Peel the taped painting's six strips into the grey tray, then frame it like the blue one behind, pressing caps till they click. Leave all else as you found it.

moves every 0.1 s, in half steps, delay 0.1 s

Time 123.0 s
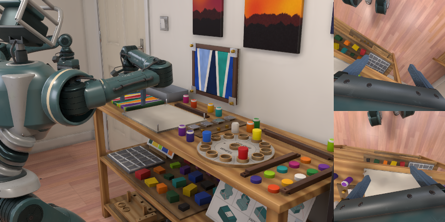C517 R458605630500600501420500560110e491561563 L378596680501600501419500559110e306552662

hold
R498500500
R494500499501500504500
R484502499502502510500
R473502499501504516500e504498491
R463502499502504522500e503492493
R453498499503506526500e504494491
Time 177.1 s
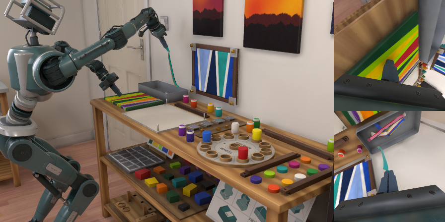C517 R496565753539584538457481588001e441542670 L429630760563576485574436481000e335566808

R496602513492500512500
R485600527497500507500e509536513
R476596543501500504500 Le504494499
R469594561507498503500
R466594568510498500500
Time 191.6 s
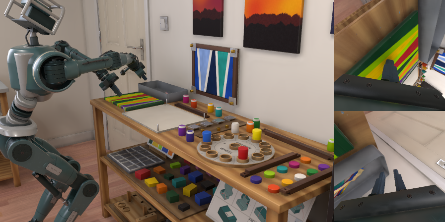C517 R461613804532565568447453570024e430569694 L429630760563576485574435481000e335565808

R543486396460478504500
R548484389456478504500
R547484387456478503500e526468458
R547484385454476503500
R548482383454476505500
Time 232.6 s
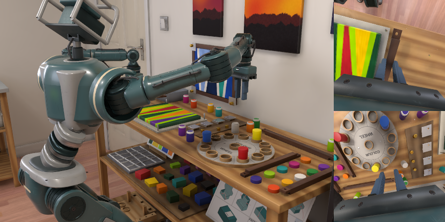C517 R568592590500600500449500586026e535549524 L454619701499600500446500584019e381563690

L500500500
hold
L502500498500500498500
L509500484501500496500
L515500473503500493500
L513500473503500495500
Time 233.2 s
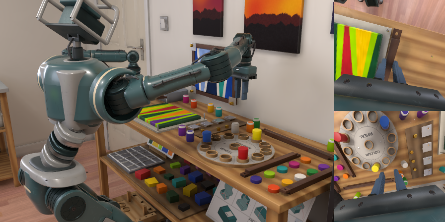C517 R568592590500600500449500586026e535549524 L455620699502600501446500584019e380563690

L508502480
L504508491
L502514498
L500518500
L498518500
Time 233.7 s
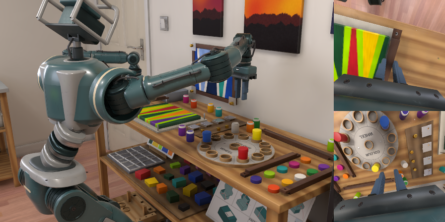C517 R568592590500600500449500586026e535549524 L457622695503600501446501584019e381564690

L498514502
L498510502500498498500
L498518502
L498524502
L498518502500498502500
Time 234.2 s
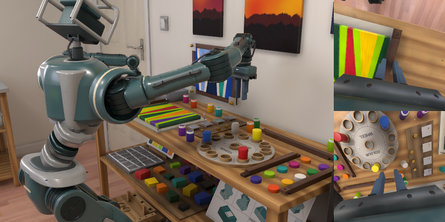C517 R568592590500600500449500586026e535549524 L457626695504600501445501584019e380566691

hold
hold
R501506485 L498502502500498502510
R502512467 L498500502500498502508
R503524440 L498490500
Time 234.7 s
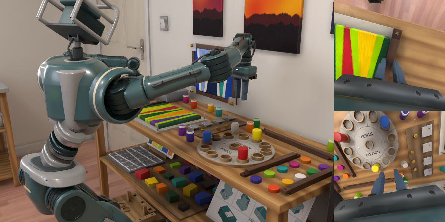C517 R568593588500600500449500586026e535550520 L457628696503600501445501583026e381566691

R505532420500498500500 L498476498e498484498
R505540401 L495458497
R506542393500498500500 L493442493500500500503
R505544391 L479440484500498500500
R505544391500498500500 L464444470500496502500
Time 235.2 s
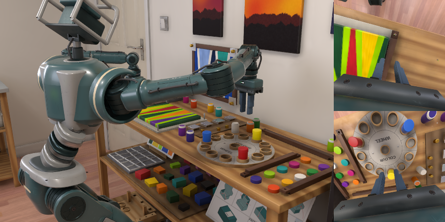C517 R569603564500600500448500585026e531558497 L455618695503600501444501583030e378562690

R507542391 L440458455498492502500
R508542393498498500500 L426470443498490502500
R504542397 L419480440499490504500
R504542405 L425486441499490504500
R505540420500498500500 L444490454498492502500
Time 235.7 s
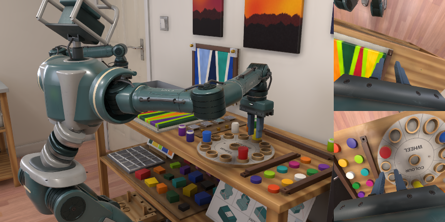C517 R571615535500600500447500585026e521567477 L438609681502600501438500579030e362562686

R504534438 L464494472498494502500
R502524459 L481498487
R501516475
L500500500
R501502496
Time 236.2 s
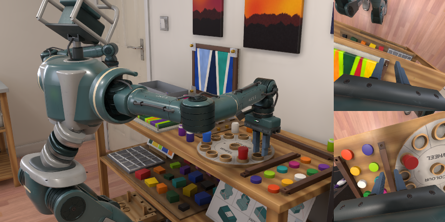C517 R572621523500600500446500584026e516570472 L431607676501600501435500576030e357563685

hold
R500500500
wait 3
R498500502
hold
hold
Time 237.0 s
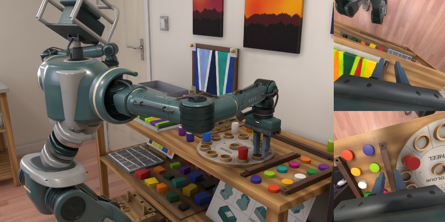C517 R572622522500600500446500584026e516570472 L431607676500600500435500576030e358563685

hold
R504514497
R507530495
R507538495500502500500
R504538497
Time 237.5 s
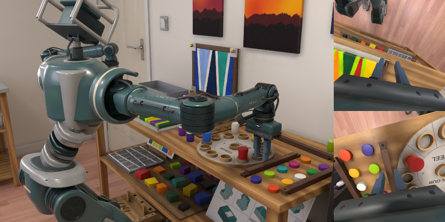C517 R572626522500600500446500584026e516571472 L431607676500600500435500576030e358563685

R502530500
R502520500500500500474
R500510500
hold
hold
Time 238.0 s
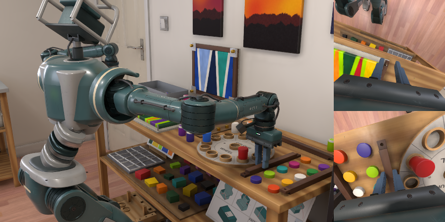C517 R573632522500600500447500584019e517571473 L431607676500600500435500576030e358563685

hold
R498490500
R498474500
R499450504
R497432507
R489430518
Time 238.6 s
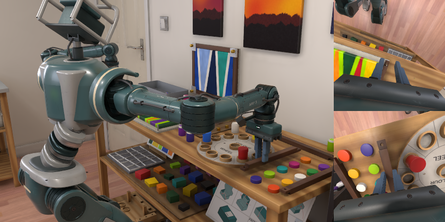C517 R572622522500600500447500585019e516570472 L431607676500600500435500576030e358563685

R478438533
R460458559
R444478580e516484521
R435494596e522478530
R430498601e528476537
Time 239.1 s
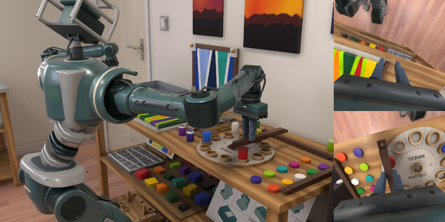C517 R561612539500600499447501585019e521567477 L431607676500600500435500576030e358563685

R428500604e532476547 Le498494498
R426500604e536472558
R428502604e538472568
R429500606e535468577
R429500606
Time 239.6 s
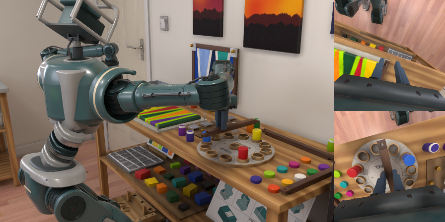C517 R541612568500600499446501584019e530559494 L431608676500600500435500576030e357562685

R428500604
R428500604
R429500606
R429500606e510476612
R428500604e500478614
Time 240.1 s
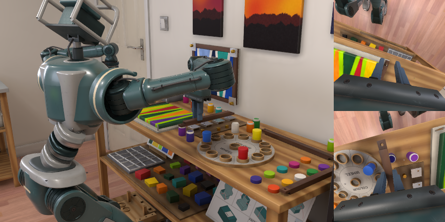C517 R522612596500600499446500584019e536552523 L431607676500600500435500576030e357562685

R433504597e491486612
R440512589e485496603
R451522575e485504582
R462530558e486510566
R475528538
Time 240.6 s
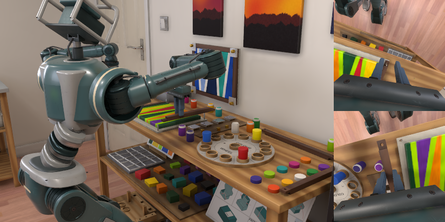C517 R507617618500600499446500584019e532551548 L431607676500600500435500576030e357562685

R484518521
R494508509
hold
hold
hold
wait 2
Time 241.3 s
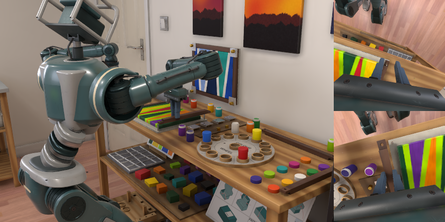C517 R505619621500600500446500584019e532553552 L431607676500600500435500576030e357562685

R502500498
hold
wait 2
R491498516500500502500
R481498530
R481500530
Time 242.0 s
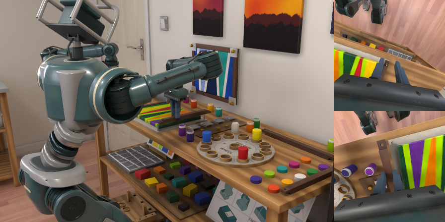C517 R504619622499600500447499584019e531553553 L431607676500600500435500576030e357562685

R490502520
R496506509
R498512502
R500518500
R500520500
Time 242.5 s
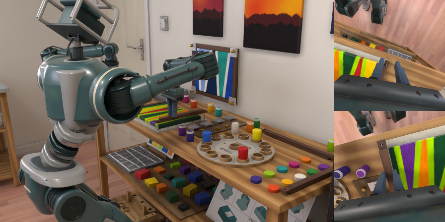C517 R502621626499600500446499584019e530555558 L431607676500600500435500576030e357562685

R500516498
R502512498500502502500
R504516497
R502524498
R502520498
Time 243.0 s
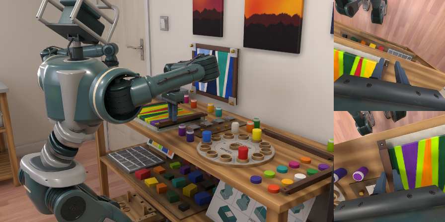C517 R502625626498600501447498584019e530557557 L431607676500600500435500576030e357562685

hold
hold
hold
R502500498498502498510
R502500498498502498508
hold
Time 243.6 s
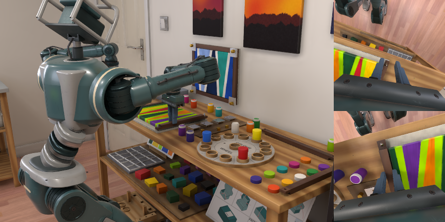C517 R502627626498600500447499585021e530558558 L431607676500600500435500576030e357562685

hold
R500494500e498492500
R502482498e499484494
R506466491e501478485
R513452481
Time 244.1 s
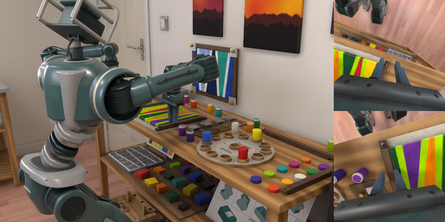C517 R502625625498600500447499585027e530555557 L431607676500600500435500576030e357562685

R527452462
R545466436
R559482415
R569492403e521502390
R574498396e514504381
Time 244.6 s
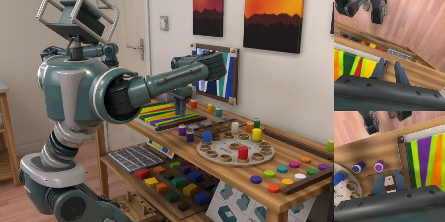C517 R511616612498600500448499585027e534552541 L431607676500600500435500576030e357562685

R573500394e505512379
R574502396e496516385
R574500396
R573500394500498498500
R574500396
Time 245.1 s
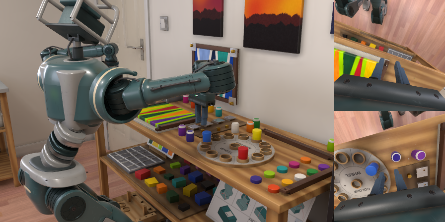C517 R533616581499600500447499585027e533558503 L431607676501600500435500576030e357562685

R574500396
R574500396
R574500396
R575500396
R574500396
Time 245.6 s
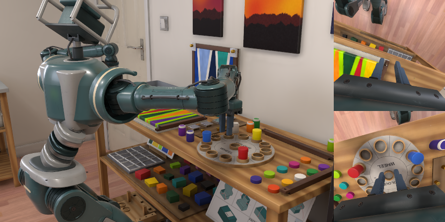C517 R551616556499600501447499585027e526564485 L431607676500600500435500576030e357562685

R573500394
R574500396
R574500396
R574500396
R575500396
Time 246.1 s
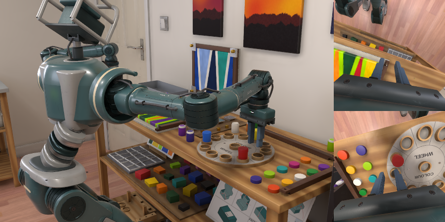C517 R571616527499600501447499585027e518569474 L431607676500600500435500576030e357562685

R572502398
R571506403
R563512416
R552522431e516488517 Le500500498
R539524452499498496500
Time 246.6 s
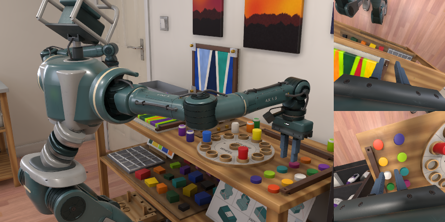C517 R589617500499600501447499585027e519569475 L431607676500600500435500576030e357562685

R527518470
R513514485498500498500
R505506495
hold
hold
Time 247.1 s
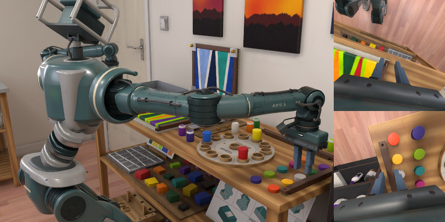C517 R595622492500600500446500584027e521568478 L431607676500600500435500576030e357562685

hold
R504514499
R506530499
R504538499
R502538502
R502530500
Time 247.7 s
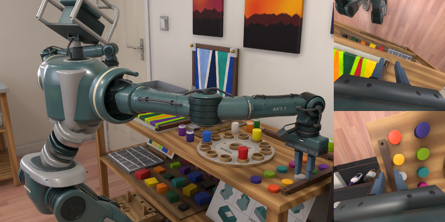C517 R596627492500600500446500584027e522568479 L431607676500600500435500576030e357562685

R500520500500500500473
R500510500
hold
hold
R500500500
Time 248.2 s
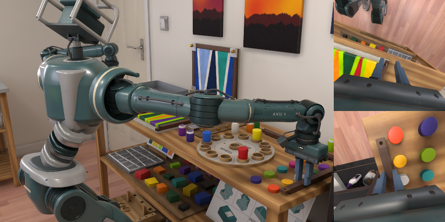C517 R596632492500600500446500584019e522569479 L431607676500600500435500576030e357562685

R498488498
R496472499
R492446500
R486428503
R477428517502496500500
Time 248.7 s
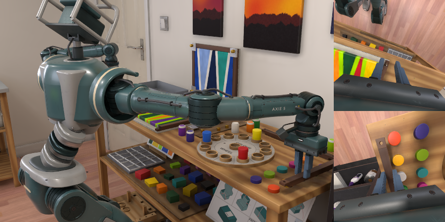C517 R594621492500600500446500584019e521568477 L431607676500600500435500576030e357562685

R468440537502490500500
R456462568500482502500
R443482593500476502500
R431494605500472500500
R423500609500472500500
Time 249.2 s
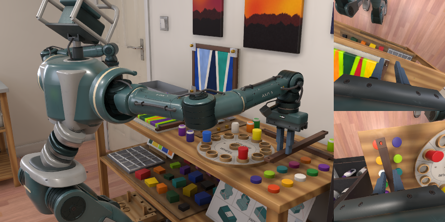C517 R583612508500600500434500576019e518569474 L431607676500600500435500576030e357562685

R421502609502472502500
R419502609502470502500
R417500608502470502500
R415500610500470502500e522480530
R417502610500472502500e530474541
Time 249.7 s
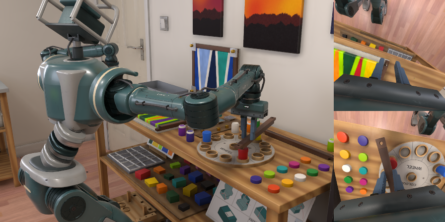C517 R559612540501600499415501553019e520567477 L431607676500600500435500576030e357562685

R417500610502470502500e534472550
R417502608502470502500e536470560
R417500608500472502500e538464570
R417500608500472502500
R417500608502470502500
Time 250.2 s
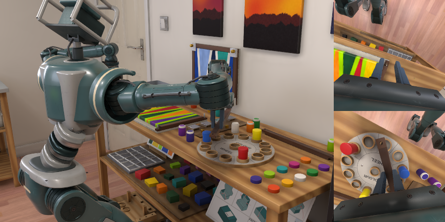C517 R539612566500600499405501531019e528560490 L431607676500600500435500576030e357562685

R417502608502470502500
R417502610502470502500e524470615
R417500610502470502500e514468624
R419500607502472500500
R423500605502472500500
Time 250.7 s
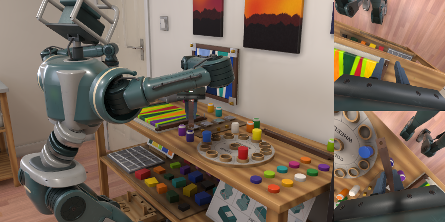C517 R515612597501600499400501501019e536551526 L431607676500600500435500576030e357562685

R427500598500474502500
R443500574500480502500
R464500548502488502500
R484500523
R495500507502498500500
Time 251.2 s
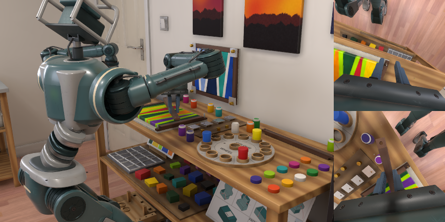C517 R502612614500600500401500485019e533551546 L431607676500600500435500576030e357562685

Re498492498
hold
hold
B500500501
B499499508
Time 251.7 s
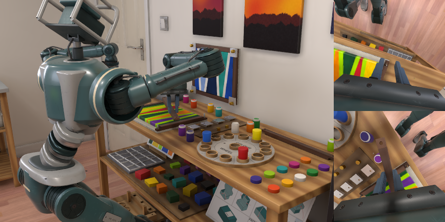C517 R502612614500600500401500485019e532550546 L431607676500600500435500576030e357562685

B499495523
R500500500 B498492539
B497489553
B496487562
B496485568
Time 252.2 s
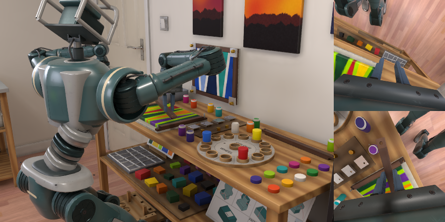C517 R495612623500600500405500470019e536550561 L415607673500600500424500565030e341562670

B496485569
B496486566
B497488558
B497490546
B498493532
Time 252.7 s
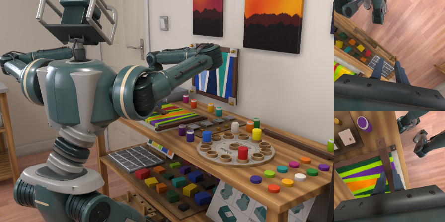C517 R484612633500600500413500450019e536550579 L395607664500600501412500548030e324562648

B499497516
hold
hold
hold
hold
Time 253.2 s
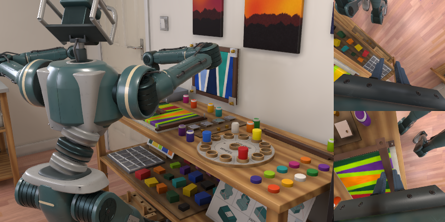C517 R481612635500600500415500447019e536550584 L391607662500600501410500544030e320562641

R498514500
R496530503
R496538503500498500500
R496534503
R498522502
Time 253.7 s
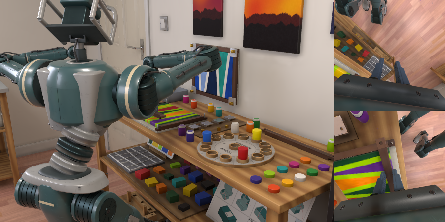C517 R480619635500600500416500446019e536553586 L391607662500600500410500544030e320562641

hold
hold
hold
R484500491
R470504483500502498500
R473506485
